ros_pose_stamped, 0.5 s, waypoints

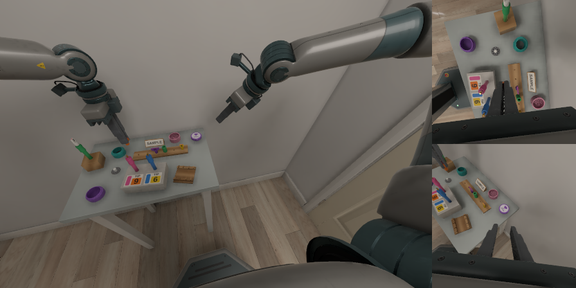R 575 -155 202, 43 36 -83, 64 -76 0, 32. L 586 220 154, 1 0 -100, 100 -5 1, 3. Base. Camera 134 -19 528, 67 -16 -72, -24 -97 0
right_pose: {position: {x: 0.5754, y: -0.1546, z: 0.2018}, orientation: {x: -0.897, y: -0.328, z: -0.278, w: 0.102}}
right_gripper: {position: 0.0324}
left_pose: {position: {x: 0.5861, y: 0.2204, z: 0.1544}, orientation: {x: 0.724, y: 0.689, z: 0.003, w: 0.004}}
left_gripper: {position: 0.0031}
base: {forward: 0.0000, left: 0.0000, turn_left: 0.000}

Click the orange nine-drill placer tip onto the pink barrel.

right_pose: {position: {x: 0.5757, y: -0.1548, z: 0.2016}, orientation: {x: -0.897, y: -0.328, z: -0.278, w: 0.102}}
left_pose: {position: {x: 0.5179, y: 0.2089, z: 0.1901}, orientation: {x: 0.750, y: 0.662, z: -0.002, w: 0.002}}
left_gripper: {position: 0.0000}
base: {forward: 0.0001, left: 0.0000, turn_left: 0.000}
